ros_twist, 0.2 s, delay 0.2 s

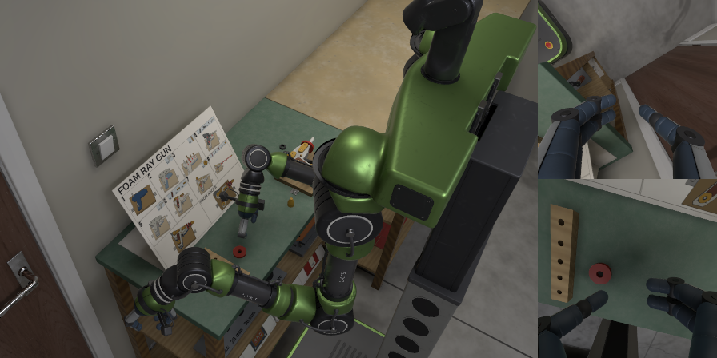R 417 45 54, 0 5 -100, 33 -94 -5, 45, tips 0 -32 130, 12 30 130, -12 31 130. L 420 459 136, 23 11 -97, 55 80 22, 30, tips 0 24 146, 12 -24 146, -12 -23 146. Base. Camera -106 829 1281, 34 -59 -73, -85 -53 3

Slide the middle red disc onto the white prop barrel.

right_twist: {linear: {x: -0.008, y: 0.049, z: -0.027}, angular: {x: -0.06, y: -0.05, z: 0.16}}
right_gripper: {position: 0.045}
right_thumb: {thumb_x: 0.000, thumb_y: 0.000, thumb_z: 0.000}
right_index: {index_x: 0.000, index_y: 0.000, index_z: 0.000}
right_middle: {middle_x: 0.000, middle_y: 0.000, middle_z: 0.000}
left_twist: {linear: {x: 0.000, y: 0.000, z: 0.000}, angular: {x: 0.00, y: 0.00, z: 0.00}}
left_gripper: {position: 0.030}
left_thumb: {thumb_x: 0.000, thumb_y: 0.000, thumb_z: 0.000}
left_index: {index_x: 0.000, index_y: 0.000, index_z: 0.000}
left_middle: {middle_x: 0.000, middle_y: 0.000, middle_z: 0.000}
cmd_vel: {linear: {x: 0.000, y: 0.000}, angular: {z: 0.00}}
